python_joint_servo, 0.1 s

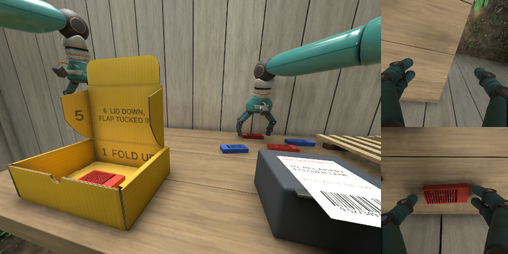R joints 101 45 -71 51 79 -76 -53, 714 -230 28, 23 -4 -97, 13 99 -1, 93, tips 0 -56 146, 12 55 147, -12 55 147. L joints 99 73 -64 76 86 -92 -64, 613 375 128, 12 9 -99, -1 100 9, 104, tips 0 61 146, 12 -61 147, -12 -60 147. Torso joints 412. Base. Head 3 14. Camera 193 5 173, 97 5 -24, 5 -100 0
right.servo_j([1.761, 0.779, -1.242, 0.893, 1.383, -1.331, -0.923])
right.gripper.move(0.093)
right.move_thumb(0.000, -0.056, 0.146)
right.move_index(0.012, 0.055, 0.147)
right.move_middle(-0.012, 0.055, 0.147)
left.servo_j([1.733, 1.267, -1.117, 1.326, 1.500, -1.611, -1.113])
left.gripper.move(0.104)
left.move_thumb(0.000, 0.061, 0.146)
left.move_index(0.012, -0.061, 0.147)
left.move_middle(-0.012, -0.060, 0.147)
torso.move(0.412)
base.move(0.000, 0.000, 0.000)
head.move(0.054, 0.240)

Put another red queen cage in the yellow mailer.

right.servo_j([1.750, 0.767, -1.241, 0.875, 1.378, -1.316, -0.933])
right.gripper.move(0.087)
right.move_thumb(0.000, -0.051, 0.146)
right.move_index(0.012, 0.053, 0.147)
right.move_middle(-0.012, 0.053, 0.147)
left.gripper.move(0.105)
